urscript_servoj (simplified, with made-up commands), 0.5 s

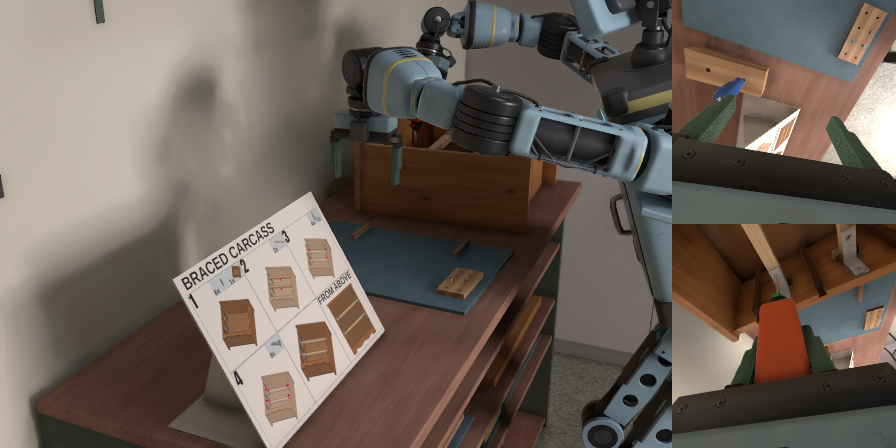R joints 142 60 -118 74 -56 80 126, 551 -419 292, 18 36 -92, -90 43 -1, 42. L joints 124 16 -94 63 -78 97 -54, 587 116 273, 1 1 -100, -98 20 -1, 110. Torso joints 466. Base. Camera 327 1579 750, 20 -91 -36, -98 -21 -2
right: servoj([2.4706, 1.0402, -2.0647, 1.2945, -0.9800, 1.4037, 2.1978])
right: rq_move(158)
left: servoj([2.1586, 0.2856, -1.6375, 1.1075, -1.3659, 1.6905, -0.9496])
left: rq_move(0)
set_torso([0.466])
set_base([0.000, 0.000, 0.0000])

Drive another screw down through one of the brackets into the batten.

right: servoj([2.4522, 1.0425, -2.0724, 1.3007, -0.9808, 1.3837, 2.2043])
right: rq_move(181)
left: servoj([2.1606, 0.2787, -1.6373, 1.0953, -1.3661, 1.6931, -0.9547])
